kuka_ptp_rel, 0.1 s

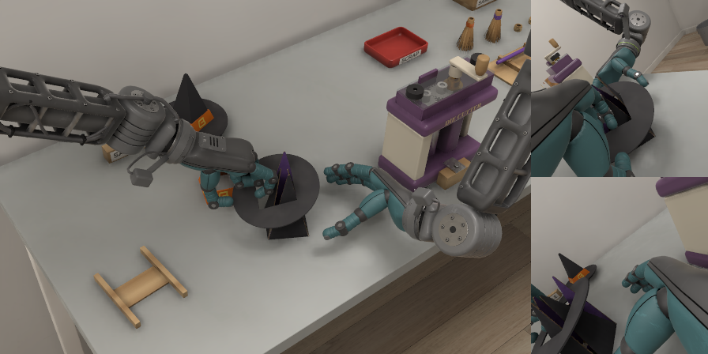R joints -24 23 -81 57 66 75 38, 15 -77 42, 46 79 -41, 86 -50 0, 96, tips 16 -18 120, 21 111 121, 4 112 122, -12 120 113. L joints 5 42 -82 96 -92 27 85, 63 42 52, -11 -26 -96, 33 90 -28, 20, tips 17 -22 106, 17 -70 108, 6 -44 67, -10 -42 60. Torso joints 701. Base. Camera -629 335 826, 65 -31 -69, -43 -90 0

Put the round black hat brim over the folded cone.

R: SET_ring({ring_x 0.0, ring_y -2.3, ring_z 0.9})
L: PTP_REL {A1 -0.02, A2 -0.17, A3 0.03, A4 -0.26, A5 0.15, A6 0.02, A7 -0.21}
L: GRIP(17.6)
